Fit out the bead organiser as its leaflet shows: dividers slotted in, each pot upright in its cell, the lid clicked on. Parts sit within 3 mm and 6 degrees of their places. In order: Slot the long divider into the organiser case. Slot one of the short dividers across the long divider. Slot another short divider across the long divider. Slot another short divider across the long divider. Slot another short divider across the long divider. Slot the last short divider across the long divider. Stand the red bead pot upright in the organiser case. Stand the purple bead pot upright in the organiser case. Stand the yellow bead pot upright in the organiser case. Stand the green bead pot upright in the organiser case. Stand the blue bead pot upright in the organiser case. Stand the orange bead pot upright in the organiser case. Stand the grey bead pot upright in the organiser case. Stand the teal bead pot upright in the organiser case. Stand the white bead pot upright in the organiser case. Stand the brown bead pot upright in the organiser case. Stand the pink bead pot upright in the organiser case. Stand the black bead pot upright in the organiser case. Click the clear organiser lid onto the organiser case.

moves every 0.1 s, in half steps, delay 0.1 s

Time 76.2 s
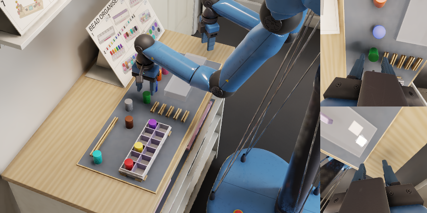C546 R543818646500600500464500593046e615775615 L478820578500600500592500460046e545768534

L500522498
L500520498
L500516500
L500510500
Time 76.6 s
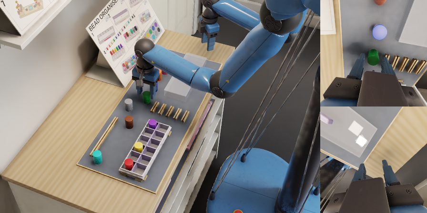C546 R543818646500600500464500593046e615775615 L478824578500600500592500460046e545768534

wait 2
L500500500500500500460
L500500500500500500460
L500498500500500500460
L500498500500500500461
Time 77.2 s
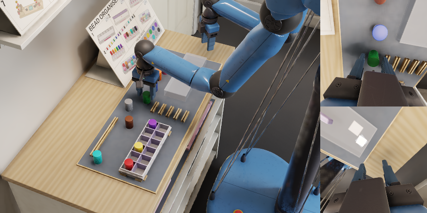C546 R543818646500600500464500593046e615775615 L478825578500600500592500460045e545768534

hold
hold
L500496500
L500480500
L500460498
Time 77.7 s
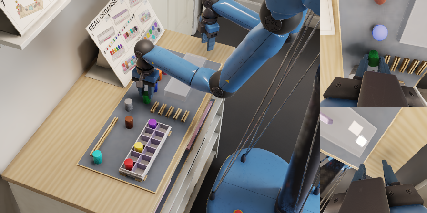C546 R543818646500600500464500593046e615775615 L478825578500600500592500460029e545768534

L500442485
L498436467
L499452432
L498476401
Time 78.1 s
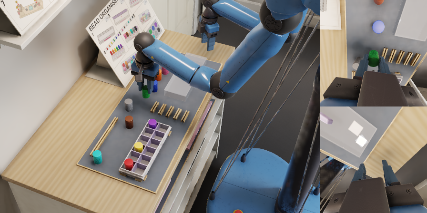C546 R543818646500600500464500593046e615775615 L478814575500600500592501460029e545768533

L496492386
L495498381
L495502379
L496502384
